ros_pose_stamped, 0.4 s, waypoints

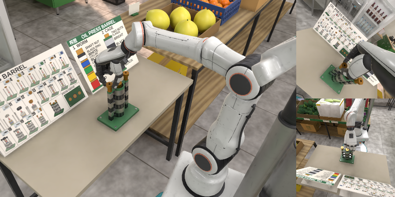R 549 -117 236, -1 1 -100, 100 1 -1, 10, tips 21 44 176, 23 87 178, 9 64 90, -14 60 80, -31 59 73. Base. Camera 73 635 959, 27 -69 -67, -91 -41 6
pose: {position: {x: 0.5491, y: -0.1173, z: 0.2360}, orientation: {x: -0.702, y: -0.712, z: 0.000, w: 0.005}}
gripper: {position: 0.0098}
thumb: {thumb_x: 0.0207, thumb_y: 0.0444, thumb_z: 0.1763}
index: {index_x: 0.0231, index_y: 0.0873, index_z: 0.1784}
middle: {middle_x: 0.0092, middle_y: 0.0636, middle_z: 0.0898}
ring: {ring_x: -0.0143, ring_y: 0.0601, ring_z: 0.0802}
little: {little_x: -0.0309, little_y: 0.0593, little_z: 0.0726}
base: {forward: 0.0000, left: 0.0000, turn_left: 0.000}

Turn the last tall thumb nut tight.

pose: {position: {x: 0.5485, y: -0.1165, z: 0.2354}, orientation: {x: -0.830, y: -0.558, z: 0.002, w: 0.002}}
gripper: {position: 0.0000}
thumb: {thumb_x: 0.0245, thumb_y: 0.0710, thumb_z: 0.1680}
index: {index_x: 0.0268, index_y: 0.0599, index_z: 0.1682}
middle: {middle_x: 0.0092, middle_y: 0.0634, middle_z: 0.0899}
ring: {ring_x: -0.0143, ring_y: 0.0615, ring_z: 0.0795}
little: {little_x: -0.0307, little_y: 0.0599, little_z: 0.0719}
base: {forward: -0.0002, left: -0.0002, turn_left: 0.000}
